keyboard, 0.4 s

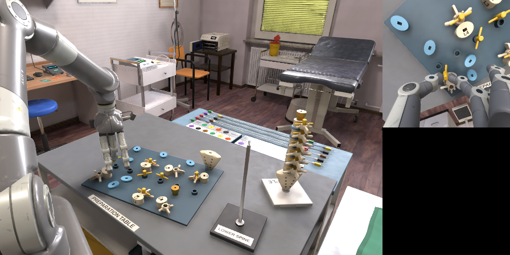R -292 542 887, 2 100 -5, 42 -5 -90, 8, tips 0 -17 175, 30 100 174, 0 13 177, -30 106 171. Base. Camera 1405, 0 43 90, 100 -1 0

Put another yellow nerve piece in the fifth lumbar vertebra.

> a16 r14 s17 q36 x8 index 0 -1 1
